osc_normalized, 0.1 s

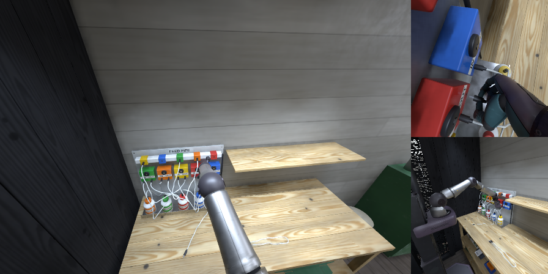R 806 80 228, 50 55 -67, -3 -76 -64, 2, tips 16 34 106, 19 57 108, 7 45 62, -10 44 56, -22 42 50. Base. Camera 35 143 1011, 87 -11 -47, -13 -99 0

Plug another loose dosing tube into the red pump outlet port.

[0.006, 0.002, 0.001, 0.000, 0.002, -0.008, 1.00, 0.000, 0.000, 0.000, 0.000, 0.000, 0.000, 0.000, 0.000, 0.000, 0.000, 0.000, 0.000, 0.000, 0.000, 0.000, 0.000, 0.000, 0.000]
